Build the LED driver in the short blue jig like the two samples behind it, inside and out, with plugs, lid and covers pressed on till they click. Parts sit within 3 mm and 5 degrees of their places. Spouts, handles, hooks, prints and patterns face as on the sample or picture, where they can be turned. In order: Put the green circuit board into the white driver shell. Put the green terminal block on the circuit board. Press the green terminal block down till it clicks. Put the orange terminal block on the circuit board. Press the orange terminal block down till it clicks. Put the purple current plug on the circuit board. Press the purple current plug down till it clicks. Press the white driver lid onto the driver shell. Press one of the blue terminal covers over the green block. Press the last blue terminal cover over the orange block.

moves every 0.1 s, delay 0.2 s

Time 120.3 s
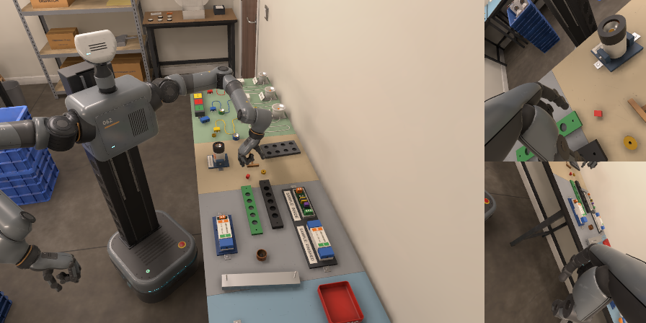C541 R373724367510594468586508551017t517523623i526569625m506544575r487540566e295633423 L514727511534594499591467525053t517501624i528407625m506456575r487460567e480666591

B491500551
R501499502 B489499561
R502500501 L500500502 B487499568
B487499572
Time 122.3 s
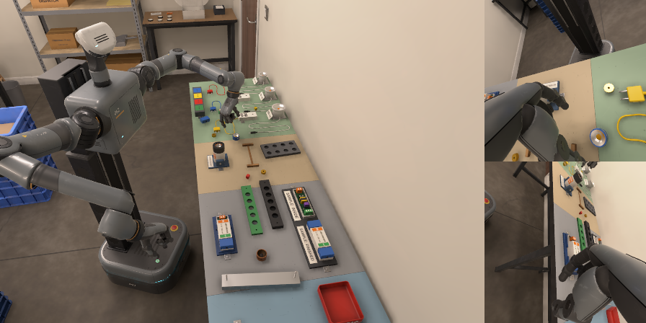C541 R437724396525594477550508586017t517523623i526569625m506544575r487540566e341633406 L489727591530594516567467567053t517501624i528407625m506456575r487460567e419666644

L474501528506500502500
L470501533506500505500
L469501534505500507500
L467502536505500509500e494427480
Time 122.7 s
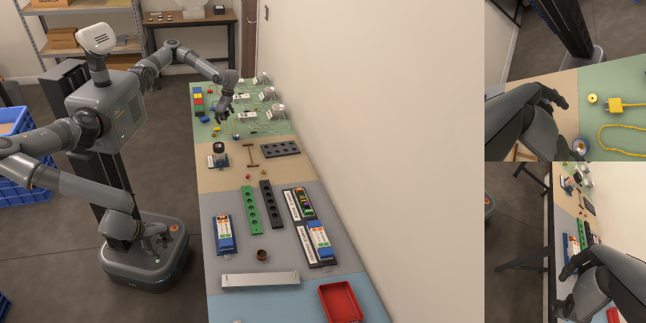C541 R437724397525594477550508586017t517523623i526569625m506544575r487540566e341633406 L478728603527593524568464564053t517501624i528407625m506456575r487460567e411651646

L464504541504500513500e499438475
L463508546502499516500e499471486
L463517546500499519500
L471524539499499520500
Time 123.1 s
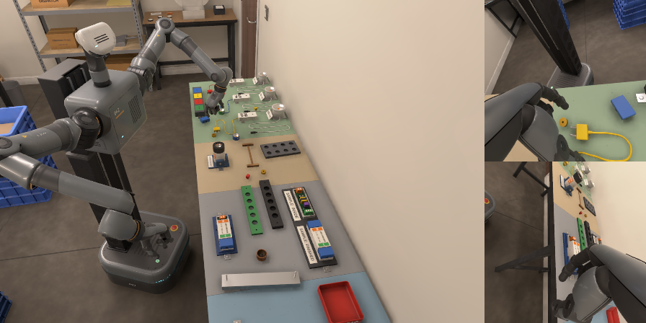C541 R437724396525594477550508586017t517523623i526569625m506544575r487540566e341633406 L462730621510595529573473562053t517501624i528407625m506456575r487460567e409627638

L483532527498499518500
L492532514499499513500
L497524504500500506500
L499514499
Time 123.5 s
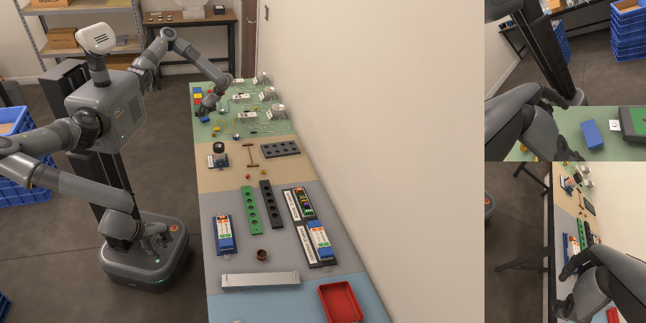C541 R437724397525594477550508586017t517523623i526569625m506544575r487540566e341633406 L453740633487596526577493564053t517501624i528407625m506456575r487460567e409642645

L500505498501500500500
hold
hold
hold
